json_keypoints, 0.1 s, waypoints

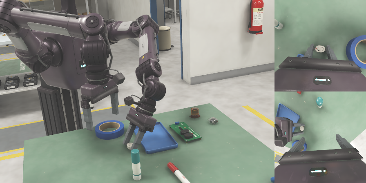R 506 -349 174, 0 0 -100, 0 -100 0, 110. L 507 -230 18, -21 -50 -84, -92 39 0, 43. Camera 1151 -1025 620, -56 74 -37, 82 57 -7
{"right": {"points": [506.2, -349.1, 294.2, 505.9, -283.9, 174.3, 505.9, -413.9, 174.1]}, "left": {"points": [531.7, -169.4, 118.4, 477.9, -217.6, 17.5, 535.8, -241.8, 17.7]}}

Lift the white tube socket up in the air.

{"right": {"points": [506.2, -347.2, 293.7, 506.0, -282.1, 173.7, 506.1, -412.1, 173.7]}, "left": {"points": [531.4, -169.4, 122.2, 481.7, -219.7, 21.7, 530.9, -240.0, 21.6]}}
